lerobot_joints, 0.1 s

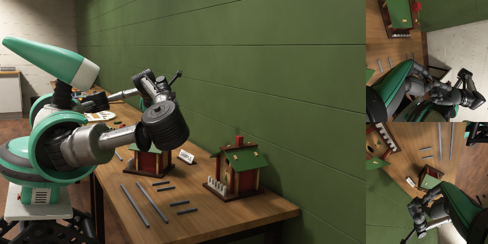R joints 123 45 -79 126 92 -58 -123, 447 50 360, 73 68 -7, -25 17 -95, 6, tips 15 36 124, 24 52 125, 6 62 128, -10 41 60, -21 40 54. L joints 102 53 -74 89 151 -78 66, 464 71 359, -66 -75 5, -49 48 73, 1, tips 14 -37 124, 24 -59 126, 6 -48 123, -10 -43 56, -22 -42 51. Torso joints 194. Base. Camera -1 -1081 576, 42 88 -23, 91 -42 2
{"right_j1.pos": 122.6, "right_j2.pos": 44.6, "right_j3.pos": -78.6, "right_j4.pos": 126.0, "right_j5.pos": 91.7, "right_j6.pos": -57.6, "right_j7.pos": -122.7, "right_grip.pos": 7, "right_thumb_x.pos": 14.6, "right_thumb_y.pos": 35.6, "right_thumb_z.pos": 123.8, "right_index_x.pos": 24.3, "right_index_y.pos": 52.3, "right_index_z.pos": 124.9, "right_middle_x.pos": 5.8, "right_middle_y.pos": 61.5, "right_middle_z.pos": 128.0, "right_ring_x.pos": -10.1, "right_ring_y.pos": 41.1, "right_ring_z.pos": 59.6, "right_little_x.pos": -21.4, "right_little_y.pos": 39.9, "right_little_z.pos": 54.1, "left_j1.pos": 102.2, "left_j2.pos": 52.7, "left_j3.pos": -74.4, "left_j4.pos": 88.9, "left_j5.pos": 151.4, "left_j6.pos": -78.1, "left_j7.pos": 66.1, "left_grip.pos": 2, "left_thumb_x.pos": 14.5, "left_thumb_y.pos": -36.9, "left_thumb_z.pos": 124.2, "left_index_x.pos": 23.7, "left_index_y.pos": -58.8, "left_index_z.pos": 125.9, "left_middle_x.pos": 6.0, "left_middle_y.pos": -47.9, "left_middle_z.pos": 123.2, "left_ring_x.pos": -10.0, "left_ring_y.pos": -43.1, "left_ring_z.pos": 55.7, "left_little_x.pos": -21.8, "left_little_y.pos": -42.3, "left_little_z.pos": 51.1, "t1.pos": 194.5, "forward.pos": 0.0, "left.pos": 0.0, "turn_left.pos": 0.0}

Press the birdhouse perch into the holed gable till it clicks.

{"right_j1.pos": 122.6, "right_j2.pos": 44.5, "right_j3.pos": -78.7, "right_j4.pos": 125.8, "right_j5.pos": 91.3, "right_j6.pos": -57.4, "right_j7.pos": -122.4, "right_grip.pos": 0, "right_thumb_x.pos": 16.8, "right_thumb_y.pos": 51.8, "right_thumb_z.pos": 118.1, "right_index_x.pos": 21.9, "right_index_y.pos": 45.0, "right_index_z.pos": 121.8, "right_middle_x.pos": 5.5, "right_middle_y.pos": 45.8, "right_middle_z.pos": 120.6, "right_ring_x.pos": -10.1, "right_ring_y.pos": 42.0, "right_ring_z.pos": 56.7, "right_little_x.pos": -21.4, "right_little_y.pos": 40.9, "right_little_z.pos": 52.1, "left_j1.pos": 102.1, "left_j2.pos": 52.8, "left_j3.pos": -74.5, "left_j4.pos": 89.2, "left_j5.pos": 151.4, "left_j6.pos": -77.9, "left_j7.pos": 66.2, "left_grip.pos": 0, "left_thumb_x.pos": 15.0, "left_thumb_y.pos": -37.9, "left_thumb_z.pos": 123.7, "left_index_x.pos": 23.8, "left_index_y.pos": -57.8, "left_index_z.pos": 125.4, "left_middle_x.pos": 6.0, "left_middle_y.pos": -48.9, "left_middle_z.pos": 123.2, "left_ring_x.pos": -10.1, "left_ring_y.pos": -43.4, "left_ring_z.pos": 55.5, "left_little_x.pos": -21.1, "left_little_y.pos": -41.9, "left_little_z.pos": 50.6, "t1.pos": 194.5, "forward.pos": 0.0, "left.pos": -0.1, "turn_left.pos": 0.0}
